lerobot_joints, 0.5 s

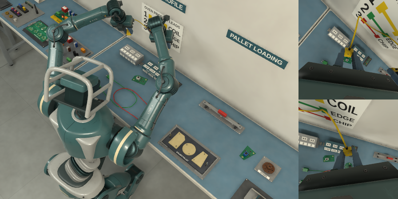R joints 123 4 -98 50 -82 95 23, 596 -52 1109, 40 -9 -91, 31 -92 22, 23. L joints 129 30 -104 73 -72 86 61, 572 174 1111, 40 -7 -91, 30 -93 21, 23. Torso joints 257. Base. Camera -411 -613 2168, 51 33 -80, 57 -82 2
{"right_j1.pos": 123.4, "right_j2.pos": 4.3, "right_j3.pos": -97.9, "right_j4.pos": 50.1, "right_j5.pos": -81.5, "right_j6.pos": 94.6, "right_j7.pos": 23.3, "right_grip.pos": 21, "left_j1.pos": 129.4, "left_j2.pos": 30.3, "left_j3.pos": -103.5, "left_j4.pos": 72.5, "left_j5.pos": -72.5, "left_j6.pos": 86.1, "left_j7.pos": 61.2, "left_grip.pos": 21, "t1.pos": 256.8, "forward.pos": 0.0, "left.pos": 0.0, "turn_left.pos": 0.0}

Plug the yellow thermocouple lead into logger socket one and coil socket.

{"right_j1.pos": 123.9, "right_j2.pos": 1.7, "right_j3.pos": -99.3, "right_j4.pos": 54.5, "right_j5.pos": -86.0, "right_j6.pos": 86.9, "right_j7.pos": 49.1, "right_grip.pos": 0, "left_j1.pos": 125.9, "left_j2.pos": 33.8, "left_j3.pos": -103.1, "left_j4.pos": 68.8, "left_j5.pos": -80.2, "left_j6.pos": 78.0, "left_j7.pos": 36.5, "left_grip.pos": 0, "t1.pos": 256.8, "forward.pos": -0.1, "left.pos": -0.2, "turn_left.pos": 0.0}
